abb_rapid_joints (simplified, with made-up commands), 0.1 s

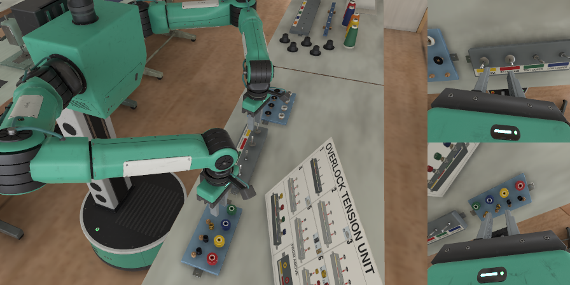R joints 115 48 -121 94 -75 77 -126, 625 -321 160, 0 -1 -100, -24 -97 1, 27. L joints 94 27 -97 94 -87 84 -127, 604 78 112, 0 0 -100, -24 -97 0, 37. Torso joints 627. Base. Camera 799 -753 848, -28 66 -70, 93 37 -2
T_ROB_R: MoveAbsJ [115.2,47.9,-121.3,94.2,-74.6,77.3,-126.1], v10, fine, tool0;
T_ROB_R: g_MoveTo 26.8;
T_ROB_L: MoveAbsJ [93.5,26.6,-96.9,93.8,-87.3,84.3,-127.2], v10, fine, tool0;
T_ROB_L: g_MoveTo 37.3;
Set_torso [627.3];
Set_base [0.0,0.0,0.0];

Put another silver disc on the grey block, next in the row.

T_ROB_R: MoveAbsJ [115.3,47.9,-121.2,94.2,-74.6,77.4,-126.1], v20, fine, tool0;
T_ROB_L: MoveAbsJ [94.9,33.7,-98.3,98.3,-86.8,83.9,-129.9], v400, fine, tool0;
Set_torso [626.4];
